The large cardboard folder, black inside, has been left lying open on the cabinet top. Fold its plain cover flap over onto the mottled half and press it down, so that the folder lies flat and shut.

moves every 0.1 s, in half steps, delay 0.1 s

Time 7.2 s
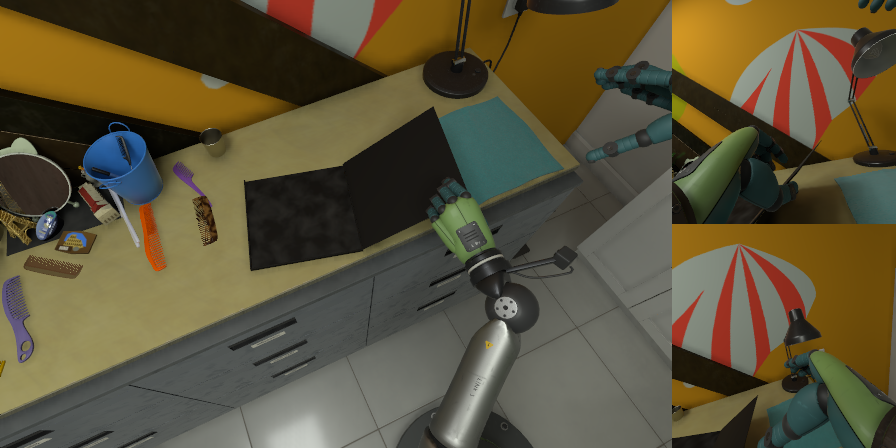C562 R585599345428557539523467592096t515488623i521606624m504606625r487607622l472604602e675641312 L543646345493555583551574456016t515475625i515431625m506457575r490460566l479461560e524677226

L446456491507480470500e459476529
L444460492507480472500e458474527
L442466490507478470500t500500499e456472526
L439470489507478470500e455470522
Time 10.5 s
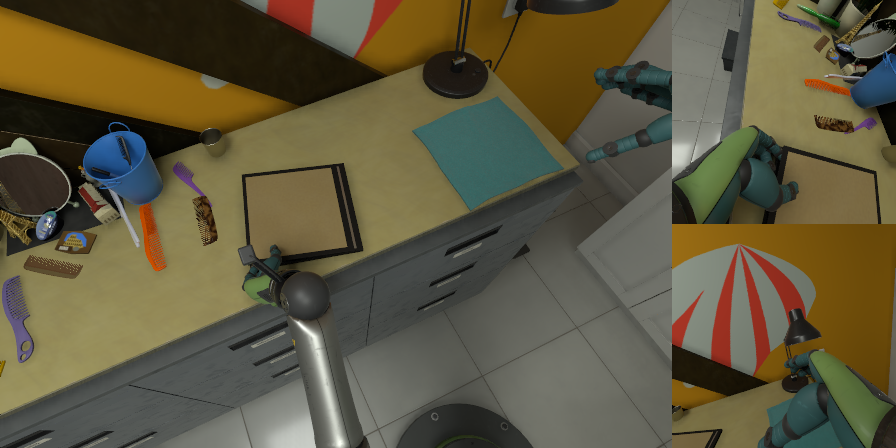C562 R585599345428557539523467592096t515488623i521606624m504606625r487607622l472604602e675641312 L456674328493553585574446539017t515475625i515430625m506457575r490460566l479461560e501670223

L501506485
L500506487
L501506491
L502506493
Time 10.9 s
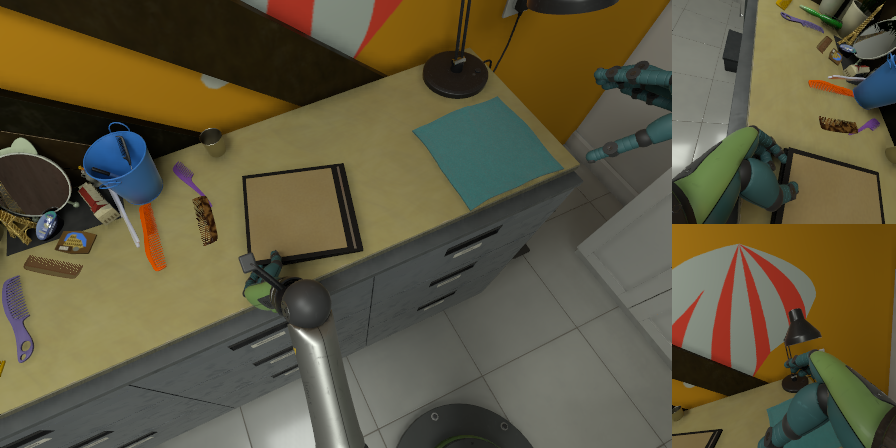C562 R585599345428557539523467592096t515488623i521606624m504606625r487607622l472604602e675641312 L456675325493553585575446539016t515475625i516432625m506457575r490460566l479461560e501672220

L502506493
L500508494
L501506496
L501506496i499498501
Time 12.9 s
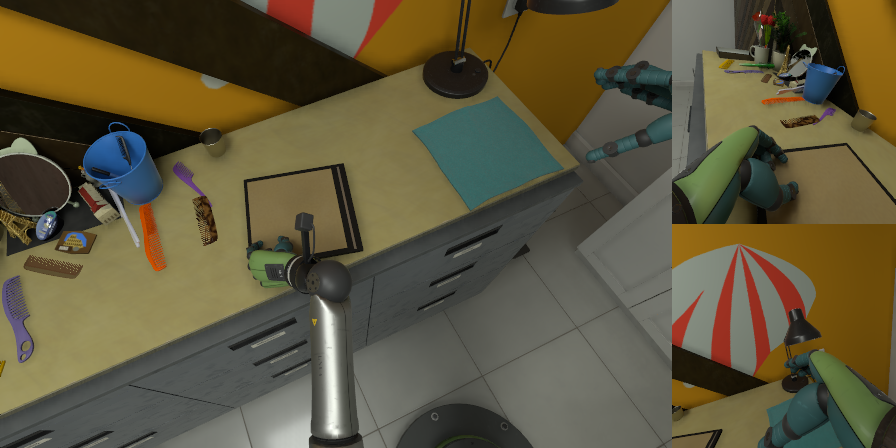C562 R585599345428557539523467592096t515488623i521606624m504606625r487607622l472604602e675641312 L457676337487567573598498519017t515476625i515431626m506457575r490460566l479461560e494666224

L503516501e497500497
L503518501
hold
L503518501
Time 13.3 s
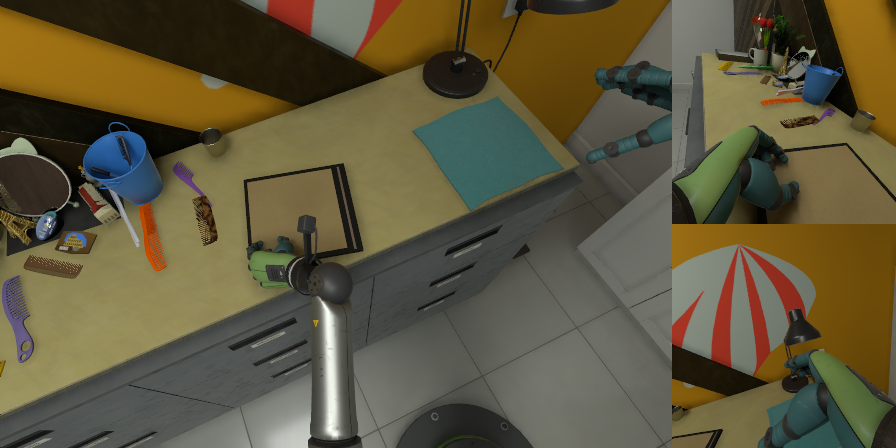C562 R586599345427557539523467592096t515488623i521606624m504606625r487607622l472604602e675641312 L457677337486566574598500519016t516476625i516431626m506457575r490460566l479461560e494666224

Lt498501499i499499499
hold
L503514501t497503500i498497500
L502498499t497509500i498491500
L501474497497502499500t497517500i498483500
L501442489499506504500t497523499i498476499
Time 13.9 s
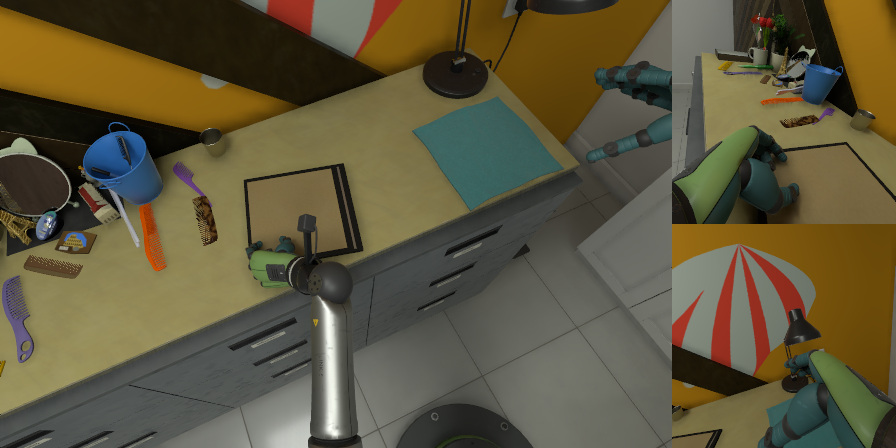C562 R585599345428557539523467592096t515488623i521606624m504606625r487607622l472604602e675641312 L457676337487567573598499518025t515481624i515425625m506457575r490460566l479461560e494666224

L499420477501512510500t500518500i500482500
L497416465503516514500t501515500i501487500e458486464
L497422454503518516500t502513499i502489499e453484450
L497432442501518516500t501510499i501491499e455486437
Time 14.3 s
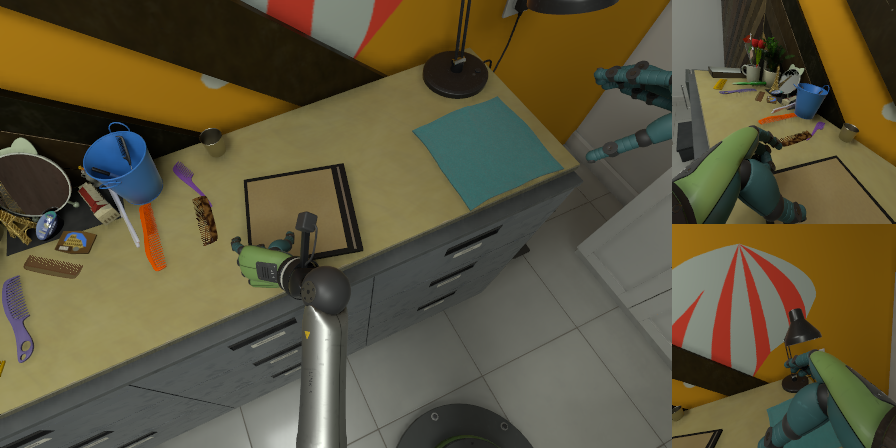C562 R585599345427557539523467592096t515488623i521606624m504606625r487607622l472604602e675641312 L457660332488565575599508509060t514505624i514401625m506457575r490460566l479461560e488663220

L496440434501518515500e456486428
L496454438502516512500
L496470451501512508500
L497484473501506504500
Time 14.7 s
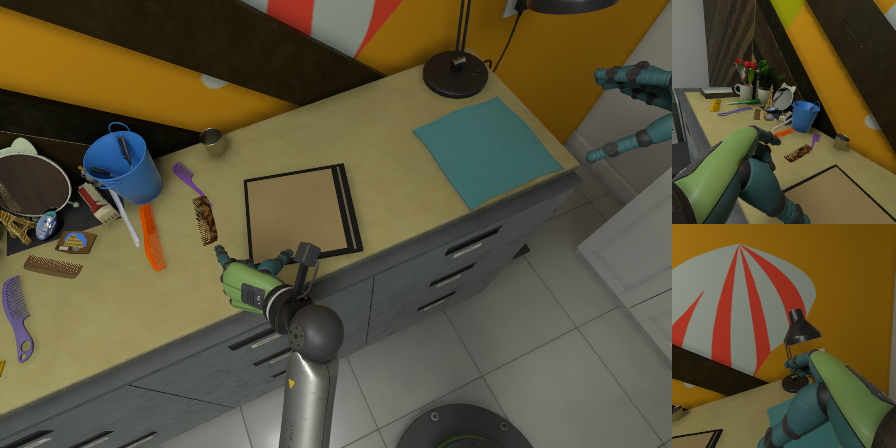C562 R585599345427557539523467592096t515488623i521606624m504606625r487607622l472604602e675641312 L456648319490563577598518497072t515512623i515394623m506457575r490460566l479461560e479660206

L499496492
hold
hold
hold
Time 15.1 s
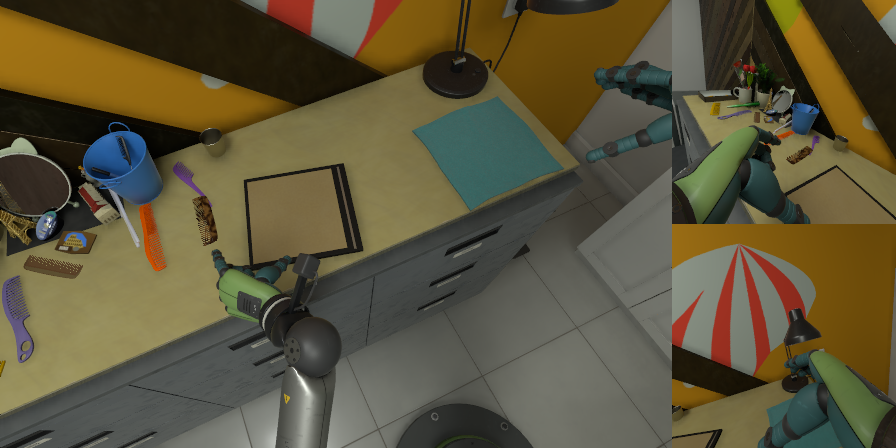C562 R585599345428557539523467592096t515488623i521606624m504606625r487607622l472604602e675641312 L456647316491563577598519496072t515512623i515394623m506457575r490460566l479461560e478660201

hold
hold
hold
hold
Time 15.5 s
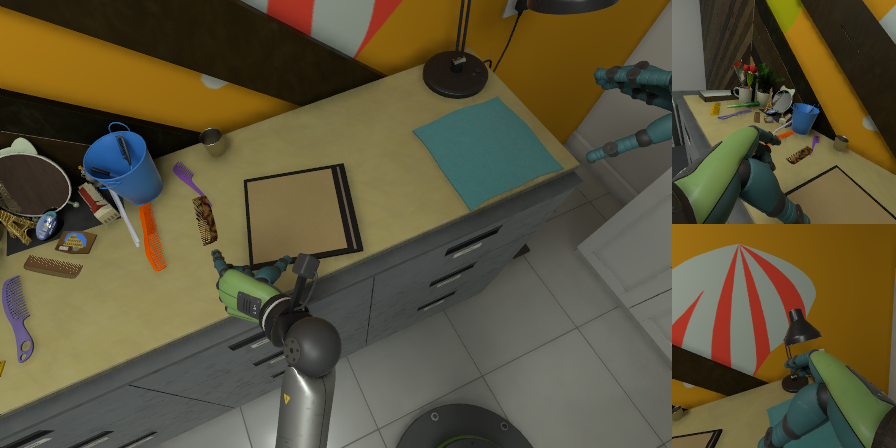C562 R585599345428557539523467592096t515488623i521606624m504606625r487607622l472604602e675641312 L456647316491563577598519496072t515512623i515394623m506457575r490460566l479461560e478660201

hold
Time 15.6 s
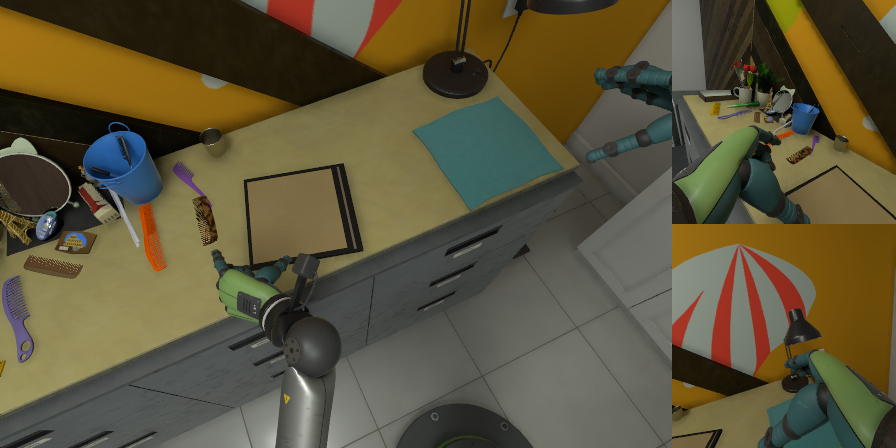C562 R585599345428557539523467592096t515488623i521606624m504606625r487607622l472604602e675641312 L456647316491563577598519496072t515512623i515394623m506457575r490460566l479461560e478660201

hold
hold
hold
hold
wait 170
done
